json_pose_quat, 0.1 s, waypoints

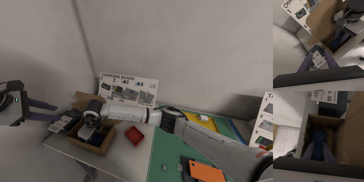R 486 125 882, 19 28 -94, 82 -58 -1, 36. L 551 249 1048, 43 -32 -85, -88 -36 -31, 52. Base. Head -18 35. Camera 154 -27 1382, 78 -25 -57, -31 -95 0
{"right": {"position": [0.486, 0.125, 0.882], "rotation": [0.083, -0.875, -0.452, -0.151], "gripper": 0.036}, "left": {"position": [0.551, 0.249, 1.048], "rotation": [0.004, 0.775, -0.567, 0.278], "gripper": 0.052}, "base": [0.000, 0.000, 0.000], "head": [-0.312, 0.610]}

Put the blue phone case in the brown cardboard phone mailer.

{"right": {"position": [0.486, 0.125, 0.874], "rotation": [0.079, -0.875, -0.452, -0.153], "gripper": 0.026}, "left": {"position": [0.550, 0.249, 1.049]}, "head": [-0.294, 0.610]}
